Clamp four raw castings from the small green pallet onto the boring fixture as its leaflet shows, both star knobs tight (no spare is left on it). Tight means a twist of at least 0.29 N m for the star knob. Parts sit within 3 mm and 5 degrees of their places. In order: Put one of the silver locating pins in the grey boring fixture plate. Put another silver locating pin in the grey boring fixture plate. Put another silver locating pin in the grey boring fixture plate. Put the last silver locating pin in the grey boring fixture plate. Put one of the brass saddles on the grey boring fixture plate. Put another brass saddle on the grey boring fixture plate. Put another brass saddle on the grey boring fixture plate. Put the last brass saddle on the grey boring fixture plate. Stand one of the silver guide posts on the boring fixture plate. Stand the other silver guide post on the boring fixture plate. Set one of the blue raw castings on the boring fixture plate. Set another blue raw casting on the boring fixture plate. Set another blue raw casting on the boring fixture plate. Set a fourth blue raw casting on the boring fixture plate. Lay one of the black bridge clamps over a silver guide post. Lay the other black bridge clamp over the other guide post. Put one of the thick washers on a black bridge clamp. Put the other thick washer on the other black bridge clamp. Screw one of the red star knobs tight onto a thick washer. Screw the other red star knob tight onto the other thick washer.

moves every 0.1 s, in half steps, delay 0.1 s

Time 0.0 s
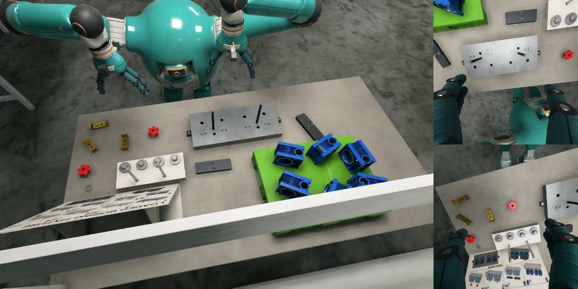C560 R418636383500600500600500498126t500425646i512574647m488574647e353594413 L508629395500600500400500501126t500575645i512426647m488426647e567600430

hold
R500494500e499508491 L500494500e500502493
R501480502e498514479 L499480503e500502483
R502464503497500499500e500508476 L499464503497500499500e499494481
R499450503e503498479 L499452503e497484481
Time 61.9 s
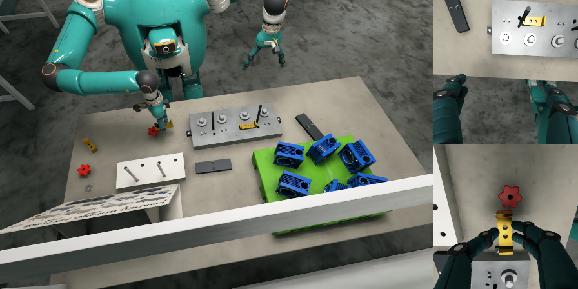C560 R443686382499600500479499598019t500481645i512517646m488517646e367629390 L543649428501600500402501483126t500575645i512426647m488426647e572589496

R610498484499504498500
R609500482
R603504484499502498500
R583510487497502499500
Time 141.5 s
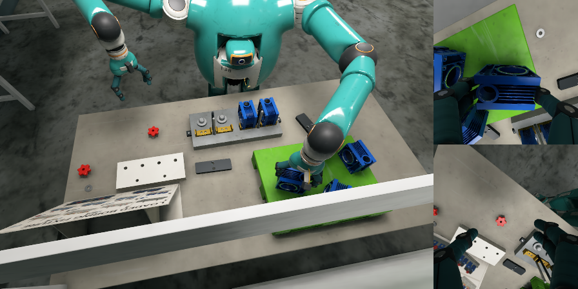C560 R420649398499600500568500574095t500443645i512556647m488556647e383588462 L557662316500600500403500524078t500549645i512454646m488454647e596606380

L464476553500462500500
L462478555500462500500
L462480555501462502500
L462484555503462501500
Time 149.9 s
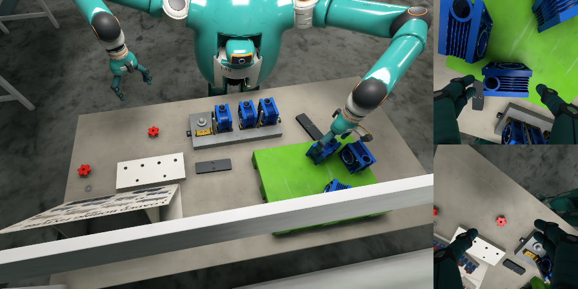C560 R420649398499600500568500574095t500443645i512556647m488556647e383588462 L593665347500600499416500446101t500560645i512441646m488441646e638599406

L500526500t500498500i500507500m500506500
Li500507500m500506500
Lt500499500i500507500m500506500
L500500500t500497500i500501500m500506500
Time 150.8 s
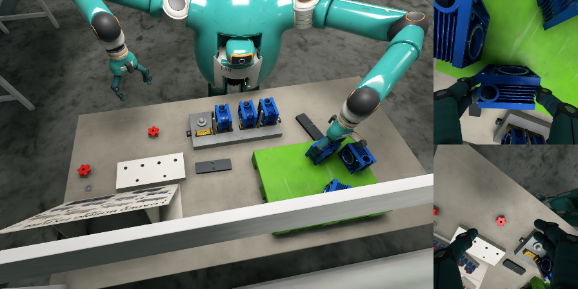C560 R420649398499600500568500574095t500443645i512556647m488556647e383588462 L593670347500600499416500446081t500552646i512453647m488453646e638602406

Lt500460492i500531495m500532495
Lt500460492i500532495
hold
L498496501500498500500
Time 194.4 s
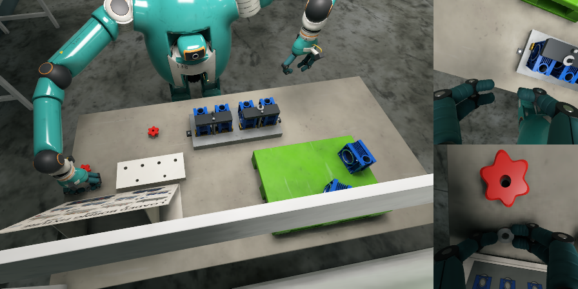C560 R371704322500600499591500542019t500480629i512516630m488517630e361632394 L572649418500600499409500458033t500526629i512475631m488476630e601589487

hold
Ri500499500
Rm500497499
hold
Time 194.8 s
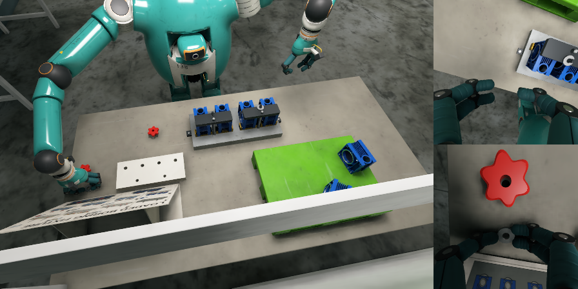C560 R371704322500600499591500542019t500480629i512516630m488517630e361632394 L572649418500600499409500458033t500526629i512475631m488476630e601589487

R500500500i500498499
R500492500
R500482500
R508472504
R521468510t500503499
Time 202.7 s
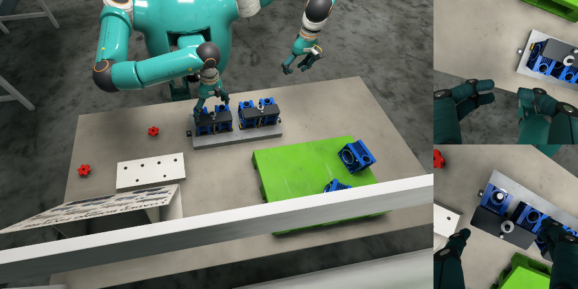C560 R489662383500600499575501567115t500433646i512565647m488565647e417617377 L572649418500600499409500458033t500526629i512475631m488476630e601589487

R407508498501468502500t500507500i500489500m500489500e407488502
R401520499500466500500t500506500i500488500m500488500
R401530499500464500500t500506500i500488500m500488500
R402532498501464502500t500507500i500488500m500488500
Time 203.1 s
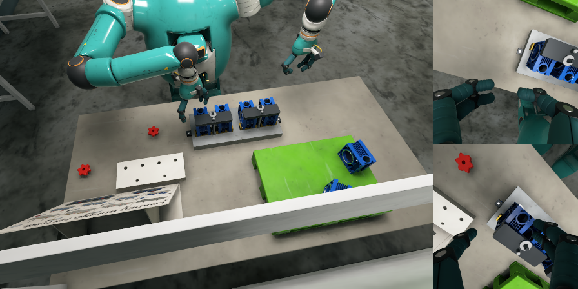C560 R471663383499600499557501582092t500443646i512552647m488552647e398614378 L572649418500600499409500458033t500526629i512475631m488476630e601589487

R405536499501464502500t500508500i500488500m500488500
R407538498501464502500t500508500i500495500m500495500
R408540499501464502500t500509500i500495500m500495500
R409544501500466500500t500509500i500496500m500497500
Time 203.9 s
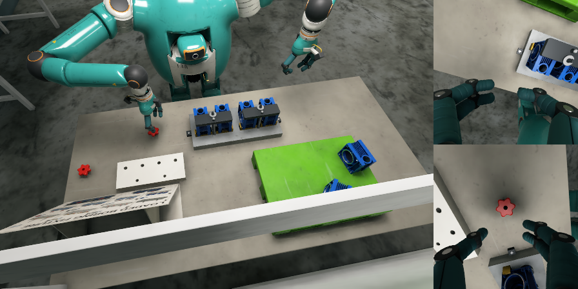C560 R431682382499600500507500600058t500461646i512536647m488536647e358621394 L572649418500600499409500458033t500526629i512475631m488476630e601589487

R483538500500484500500t500507499i500496499m500496499
R493518500t500502500i500501500m500501500
hold
hold
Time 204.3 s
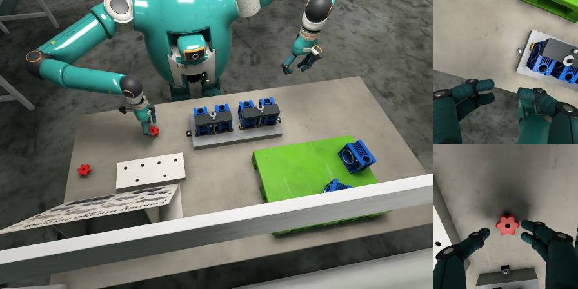C560 R426690382499600501494499600052t500465645i512533646m488533646e354623398 L572649418500600499409500458033t500526629i512475631m488476630e601589487

Ri500501500
hold
hold
R502500499
hold
R502500499
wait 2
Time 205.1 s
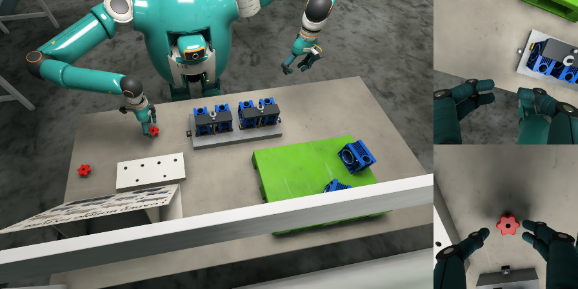C560 R426690382499600500494500600055t500463646i512536647m488536647e355623398 L572649418500600499409500458033t500526629i512475631m488476630e601589487

R501518502
R501534502t500504500i500496500m500496500
R501538502t500505500i500495500m500495500
R500532500t500505500i500495500m500495500
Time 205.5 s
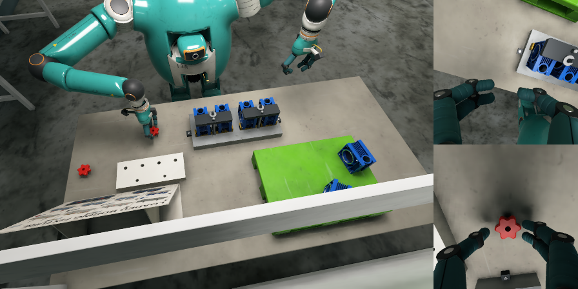C560 R426695382499600500494499600052t500465646i512534647m488534647e355625398 L572649418500600499409500458033t500526629i512475631m488476630e601589487

R500518500t500505500i500495500m500495500
R499506503t500505500i500495500m500495500
Rt500506500i500495500m500495500
R500500500t500506500i500495500m500495500
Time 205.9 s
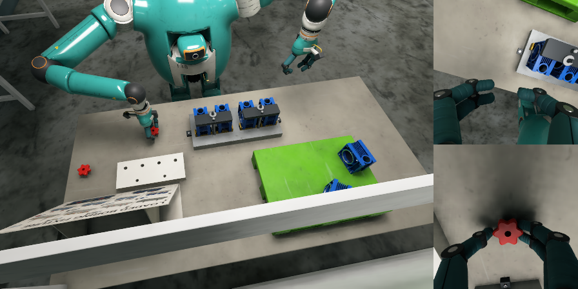C560 R426698383499600500494500600040t500471646i512528647m488529647e355628398 L572649418500600499409500458033t500526629i512475631m488476630e601589487

Rt500501500i500499500m500499500
Rt500514495i500490497m500490497
Rt500526489i500480493m500480493
Rt500534483i500473490m500473490
hold
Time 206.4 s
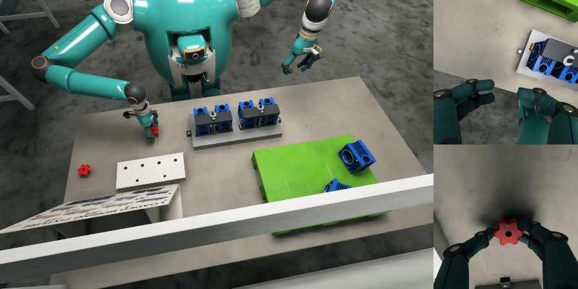C560 R426698382499600500494500600034t500475645i512526646m488526646e355628398 L572649418500600499409500458033t500526629i512475631m488476630e601589487

Rt500532485i500473491m500473491
R500496500i500473490m500473490
R504480499500496500500
R512460499500488500500
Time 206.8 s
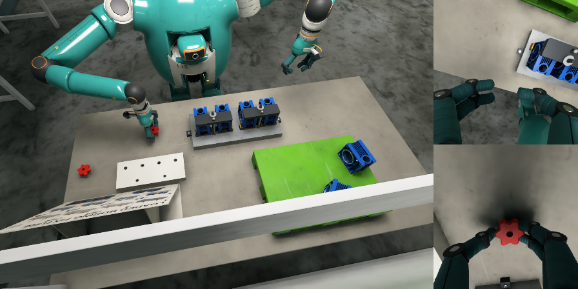C560 R426698382499600500494500600032t500476644i512525646m488526646e355628398 L572649418500600499409500458033t500526629i512475631m488476630e601589487

R532442500500478500500
R553434500500470500500
R569432499500466500500
R577436499500466500500
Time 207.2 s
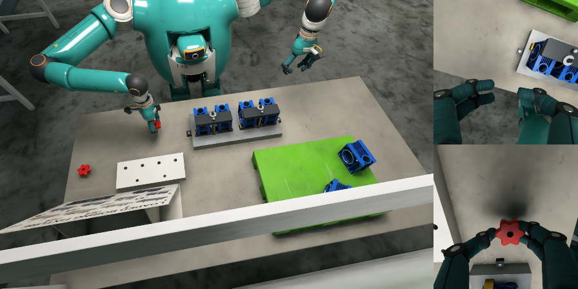C560 R433687382499600500479500598030t500477644i512524646m488524646e360624393 L572649418500600499409500458033t500526629i512475631m488476630e601589487

R579438500500464500500
R581440498500464500500
R582444500500464500500
R582446500500464500500
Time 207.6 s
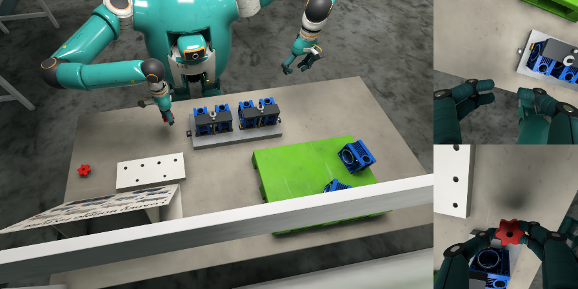C560 R450673382499600500454500589031t500477644i512525646m488525646e376620384 L572649418500600499409500458033t500526629i512475631m488476630e601589487

R584446499500464500500
R587448500500466500500
R587452500500466500500
R588456498499464498500
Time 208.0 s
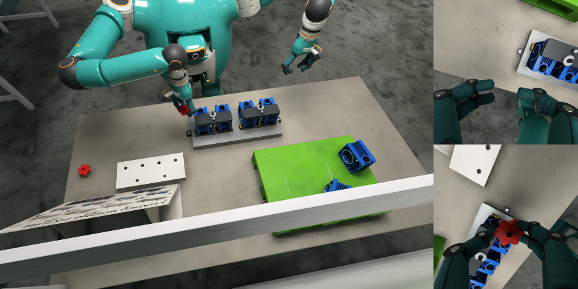C560 R468661382499600500432499573032t500476644i512526646m488526646e396614378 L572649418501600499409500458033t500526629i512475631m488476630e601589487

R591468499499464498500
R587486500500466500500
R563512501500472500500
R534530501499480498500
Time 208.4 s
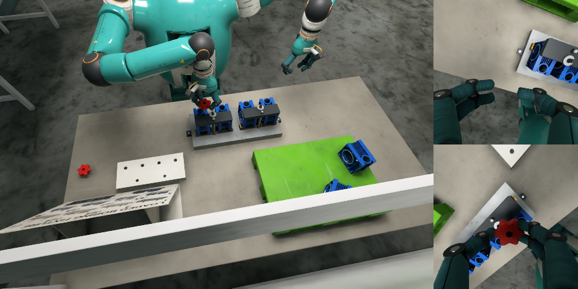C560 R487655382499600500415499553032t500476644i512526646m488526646e416610377 L572649418501600499409500458033t500526629i512475631m488476630e601589487

R512526499499490498500
R502510499
hold
hold
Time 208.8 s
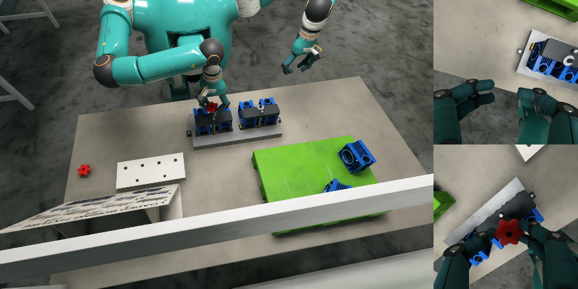C560 R492659382499600500410499544032t500476644i512526646m488526646e420613378 L572649418500600499409500458033t500526629i512475631m488476630e601589487

R500508500
R500516500
R500522500
R500520500
R500514500
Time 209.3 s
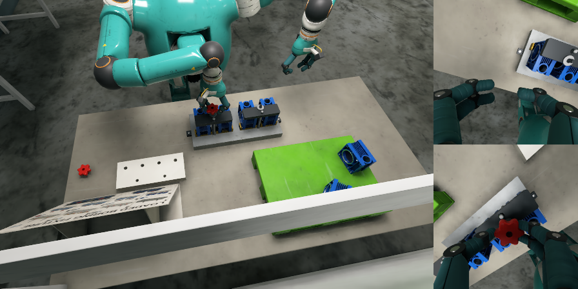C560 R492662382499600500410499545032t500476644i512526646m488526646e420614378 L572649418500600499409500458033t500526629i512475631m488476630e601589487

hold
hold
R499502496499538498500
R497502495499576498500
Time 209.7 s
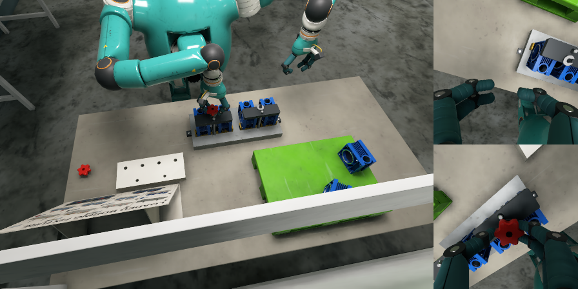C560 R492663383499600500410499545032t500476644i512526646m488526646e420615378 L572649418500600499409500458033t500526629i512475631m488476630e601589487

R497502495499590498500e493496500
R495502496500592500500
R495502496499592498500
R495502496499592498500
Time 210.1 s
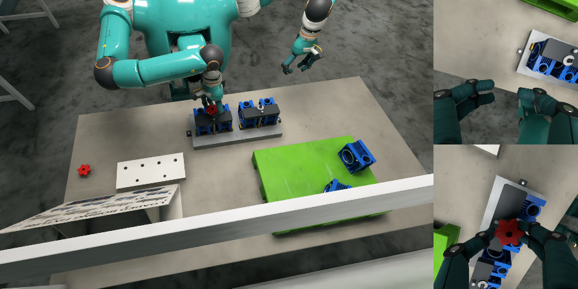C560 R492663382499600500452499588032t500476644i512526646m488526646e419615378 L572649418500600499409500458033t500526629i512475631m488476630e601589487

R494502499499592498500
R494502499498592501500
R496502501498590501500e497496499
R494502502498592501500
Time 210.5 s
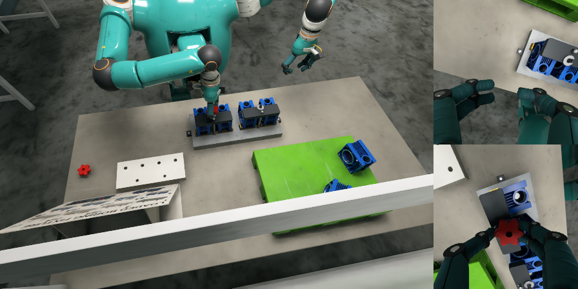C560 R491663382499600500518500598032t500476644i512526646m488526646e418616378 L572649418500600499409500458033t500526629i512475631m488476630e601589487

R495502503498592501500
R497502502500592500500
R498500504500590500500
R498500504498590501500e500494500
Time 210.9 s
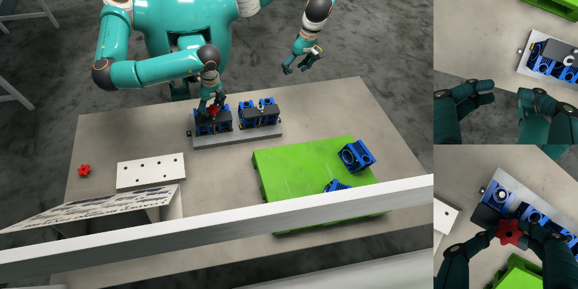C560 R490664382500600500576500565032t500476645i512525646m488525646e417616377 L572649418500600499409500458033t500526629i512475631m488476630e601589487

R499500506498590501500
R499500506500592500500
R502500506500592500500
R503500505501590502500
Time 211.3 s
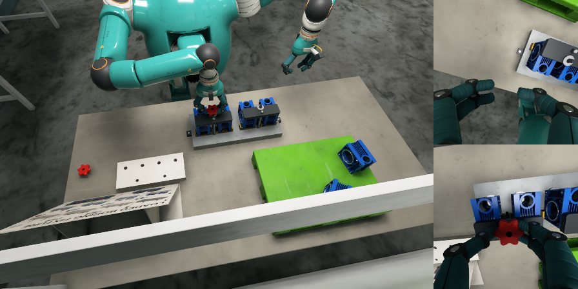C560 R490664383500600500600500503032t500476645i512525646m488525646e417616377 L572649418500600499409500458033t500526629i512475631m488476630e601589487

R503500505501590502500
R503500505500592500500e504494499
R505500504500590500500
R505500504501590502500
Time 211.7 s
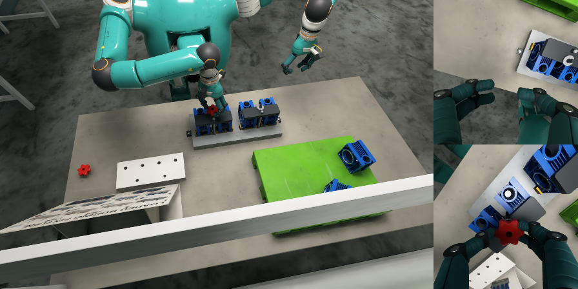C560 R490664384500600499579500439032t500476645i512525646m488525646e417616377 L572649418500600499409500458033t500526629i512475631m488476630e601589487

R507500503501590502500
R507500500500592500500
R507500500502592499500
R507500500502590499500
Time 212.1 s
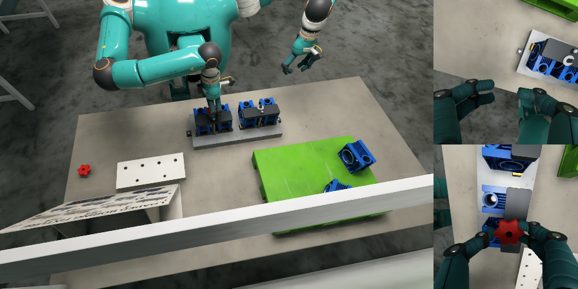C560 R491664384499600499523499403032t500476645i512525646m488525646e418616378 L572649418500600499409500458033t500526629i512475631m488476630e601589487

R506500498500590500500t500531486e506494501
R508500497500590500500
R507500496502592499500
R507500496502592499500
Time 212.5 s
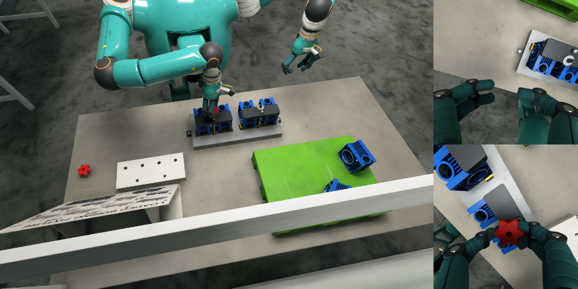C560 R492664384499600499457499410033t500476645i512525646m488525646e419615378 L572649418500600499409500458033t500526629i512475631m488476630e601589487

R506500494500590500500
R504500495500584500500t500524491i500479493m500480494
R504500495499552498500t500508497i500493498m500493498e497496499
Rt500499500i500501500m500501500
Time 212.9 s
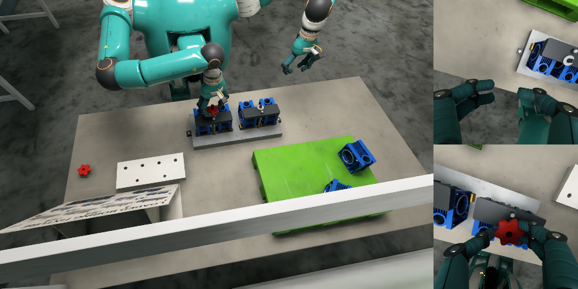C560 R492664384498600500411498455033t500475645i512526646m488525646e420616378 L572649418500600499409500458033t500526629i512475631m488476630e601589487

Rt500498500i500502500m500502500
R501500497502498499500t500497500i500503500m500503500
Rt500496500i500504500m500503500 L502500499
Rt500490500i500509500m500509500
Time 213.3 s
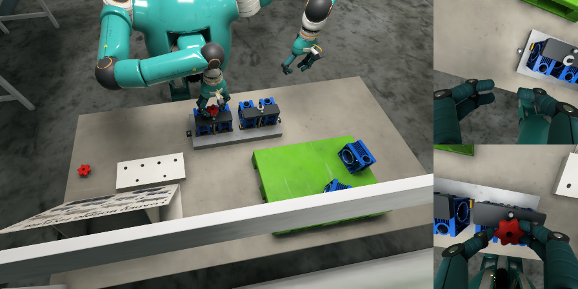C560 R492664384499600500408499462038t500473645i512528646m488529646e420615378 L572649418500600499409500458033t500526629i512475631m488476630e601589487

Ri500510500m500510500
Ri500506500m500510500
Ri500501500m500503500
R498500501500498500500m500499500
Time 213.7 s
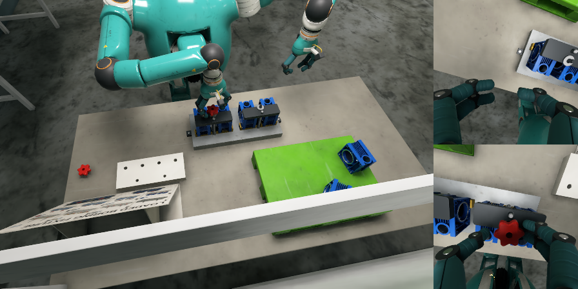C560 R492664383499600500408499462056t500464645i512537646m488538646e420615378 L572649418500600499409500458033t500526629i512475631m488476630e601589487

R497500502500488500500t500499501
R497500502500452500500
R498500501500412500500
R498500501500394500500
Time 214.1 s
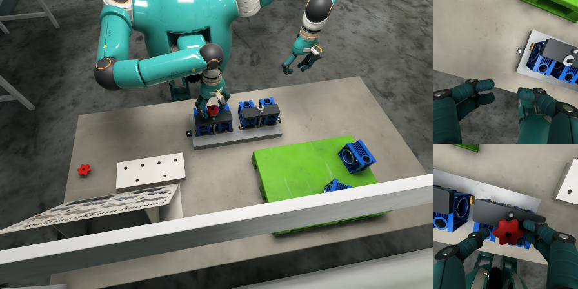C560 R492664384499600500415499447057t500462645i512537646m488538646e419615378 L572649418500600499409500458033t500526629i512475631m488476630e601589487

R497500502500392500500
R497500502500390500500
R496500501500390500500
R497500499500390500500
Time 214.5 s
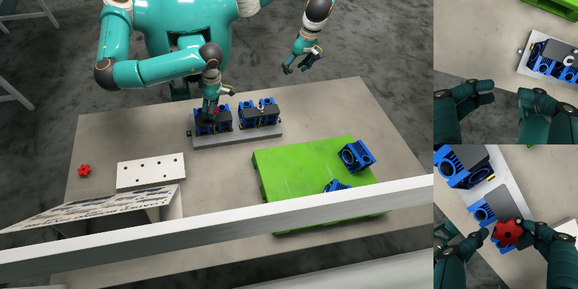C560 R491664384499600500479500402057t500462646i512537646m488537646e419616378 L572649418500600499409500458033t500526629i512475631m488476630e601589487

R497500499500390500500e497494499
R497500499500390500500
R496500498500390500500
R498500497500390500500
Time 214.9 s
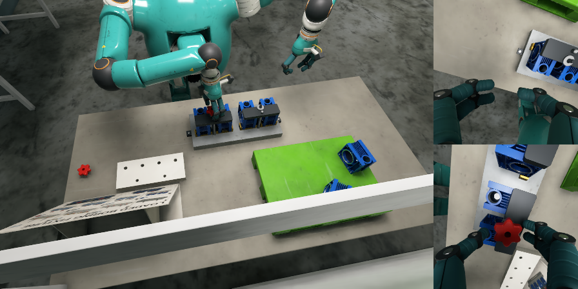C560 R491664384499600500558500418057t500462646i512537646m488537646e418615378 L572649418500600499409500458033t500526629i512475631m488476630e601589487

R498500497500390500500
R499500496500392500500
R499500496500392500500
R501500497500390500500
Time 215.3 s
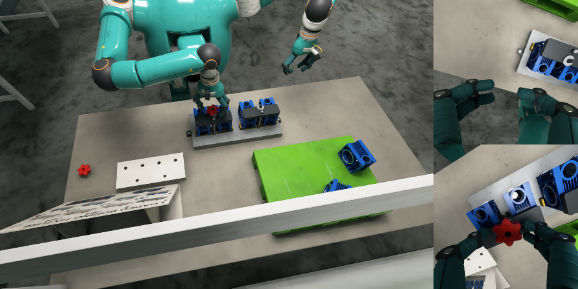C560 R490664383499600500599501487057t500462646i512537646m488537646e418616377 L572649418500600499409500458033t500526629i512475631m488476630e601589487

R501500497500390500500
R502500496500390500500e502492499
R503500498500390500500
R503500498500390500500
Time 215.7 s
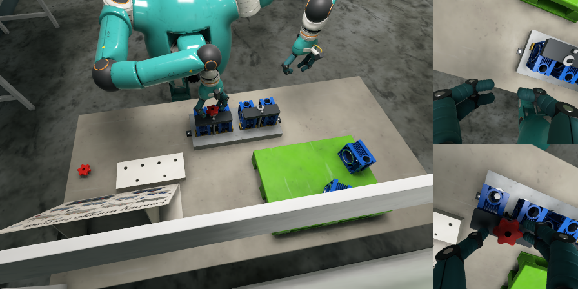C560 R490664382499600500577500564057t500462646i512537646m488537646e418616377 L572649418500600499409500458033t500526629i512475631m488476630e601589487

R503500501500390500500
R503500501500390500500
R504500499500390500500
R504500499500390500500
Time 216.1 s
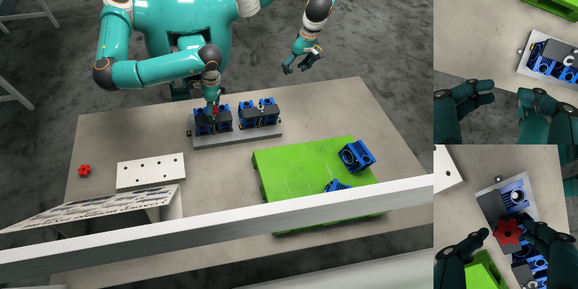C560 R491664382499600500505500600057t500462646i512537646m488537646e418616377 L572649418500600499409500458033t500526629i512475631m488476630e601589487

R503500501500394500500t500504500i500496501m500496501
R501500502500406500500t500505500i500495501
R501500502499424498500t500505500i500495500m500495500
R501500502499456498500t500505500i500494500m500495500
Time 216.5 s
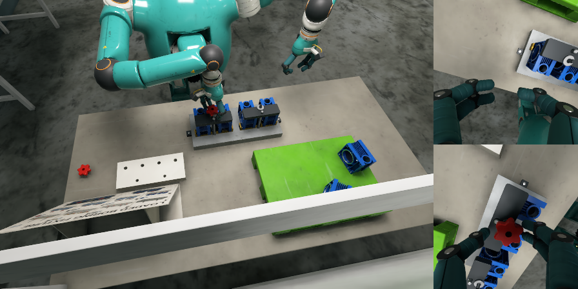C560 R492664382499600500434499575052t500465646i512534647m488535647e419616378 L572649418500600499409500458033t500526629i512475631m488476630e601589487

R500500500500484500500t500506500i500494500m500495500
Rt500506500i500495500m500495500
R500500500500510500500t500506500i500494500m500495500e500492500
R500500500500548500500t500503500i500499500m500498500e498492501
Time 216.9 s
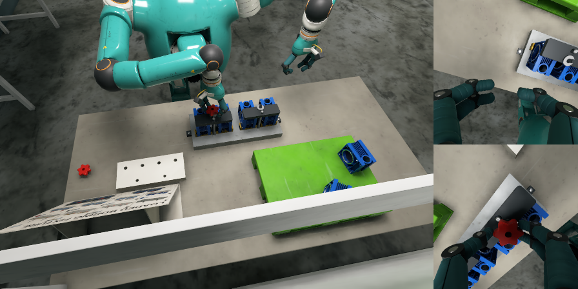C560 R492664382499600500420499560040t500472646i512528647m488530647e419616378 L572649418500600499409500458033t500526629i512475631m488476630e601589487

R499500498500588500500t500513496i500490497m500491498
R497502499500606500500t500526489i500479493m500481494
R497502499500610500500t500534483i500471489m500474490
R498500501500610500500m500475491
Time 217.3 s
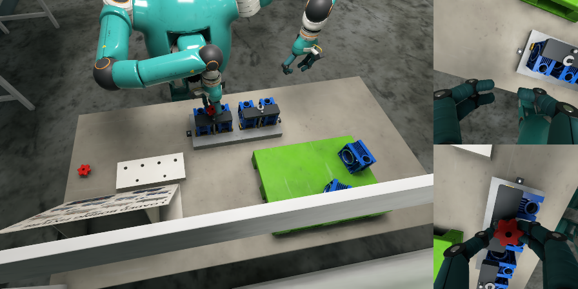C560 R491664382499600500463500593035t500474645i512526647m488526646e419615378 L572649418500600499409500458033t500526629i512475631m488476630e601589487

R498498501500610500500t500534483i500472489m500474491e497496499
R498498501500610500500
R499498503500610500500t500533484
R499498503500612500500
